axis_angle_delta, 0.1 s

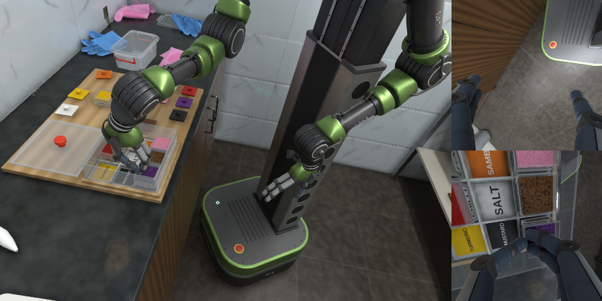R 547 100 933, -18 11 -98, -83 52 21, 0, tips 0 -7 144, 12 7 146, -12 7 146. L 122 223 787, 38 0 -93, -93 0 -38, 126, tips 0 75 145, 12 -74 147, -12 -74 147. Base. Camera 597 633 1537, -35 -61 -71, -91 39 12

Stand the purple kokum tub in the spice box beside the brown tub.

right position: 0.0 0.0 -0.8; rotation: 0.47 -0.88 -0.05 0.2; thumb: 0.0 -0.2 0.0; index: 0.0 0.2 0.0; middle: 0.0 0.2 0.0
left position: 0.0 0.0 0.0
base: 0.0 0.0 0.0
